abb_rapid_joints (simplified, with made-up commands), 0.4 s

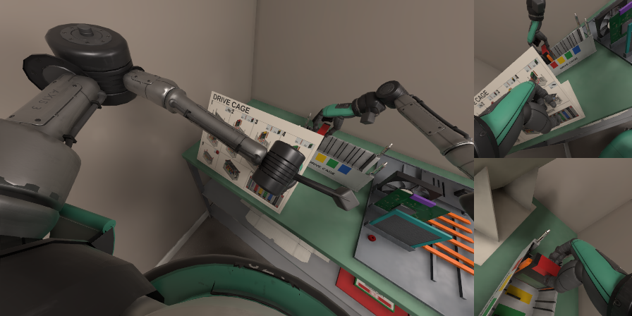R joints 70 29 -61 52 95 -63 -56, 636 -157 150, 7 3 -100, 41 91 6, 22, tips 15 26 125, 24 62 126, 7 63 126, -10 43 56, -22 41 51. L joints 99 25 -107 131 48 -79 100, 332 -36 180, 0 0 -100, -97 25 0, 8, tips 15 -30 124, 15 -63 125, 6 -44 75, -10 -40 66, -21 -39 59. Torso joints 359. Base. Head 17 49. Camera 88 22 562, 61 19 -77, 28 -96 -1
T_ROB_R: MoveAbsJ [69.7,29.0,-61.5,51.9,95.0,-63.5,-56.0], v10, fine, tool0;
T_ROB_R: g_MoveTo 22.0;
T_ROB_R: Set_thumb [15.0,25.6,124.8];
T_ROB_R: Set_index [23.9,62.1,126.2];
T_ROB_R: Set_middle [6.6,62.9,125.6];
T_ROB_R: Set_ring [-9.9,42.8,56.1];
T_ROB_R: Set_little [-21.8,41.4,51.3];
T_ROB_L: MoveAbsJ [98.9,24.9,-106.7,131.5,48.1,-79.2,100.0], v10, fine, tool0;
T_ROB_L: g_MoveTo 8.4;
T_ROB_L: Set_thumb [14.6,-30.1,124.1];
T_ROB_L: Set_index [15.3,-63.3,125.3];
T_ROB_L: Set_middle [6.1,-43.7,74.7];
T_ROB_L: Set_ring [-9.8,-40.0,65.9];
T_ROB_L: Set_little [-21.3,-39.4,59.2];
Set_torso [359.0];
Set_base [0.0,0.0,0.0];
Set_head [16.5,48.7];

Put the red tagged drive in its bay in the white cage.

T_ROB_R: MoveAbsJ [69.7,28.9,-61.3,51.8,95.0,-63.7,-56.0], v10, fine, tool0;
T_ROB_R: g_MoveTo 28.9;
T_ROB_R: Set_thumb [14.9,21.8,124.3];
T_ROB_R: Set_index [24.1,68.4,125.8];
T_ROB_R: Set_middle [6.0,68.7,125.4];
T_ROB_R: Set_ring [-10.0,42.1,56.3];
T_ROB_R: Set_little [-21.1,40.6,52.1];
T_ROB_L: g_MoveTo 9.0;
T_ROB_L: Set_thumb [14.4,-30.3,124.8];
T_ROB_L: Set_index [15.1,-63.6,125.3];
T_ROB_L: Set_middle [6.0,-43.6,74.7];
T_ROB_L: Set_little [-20.6,-39.5,58.6];
Set_head [16.5,48.5];
